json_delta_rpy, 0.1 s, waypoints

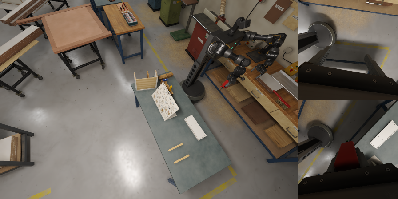R 506 -426 506, 0 0 -100, 72 -69 0, 42. L 551 147 385, -1 1 -100, 97 -23 -1, 99. Base. Camera 740 -1580 1575, -39 27 -88, 51 86 4

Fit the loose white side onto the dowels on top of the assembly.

{"right": {"position": {"x": -2.2, "y": -0.9, "z": 1.6}, "rotation": {"roll": -0.3, "pitch": 0.0, "yaw": 0.0}, "grip": 0.29}, "left": {"position": {"x": -2.1, "y": -0.5, "z": 0.9}, "rotation": {"roll": 0.0, "pitch": -0.1, "yaw": 0.0}}, "base": {"forward": 102.9, "left": -8.3, "turn_left": -9.6}}
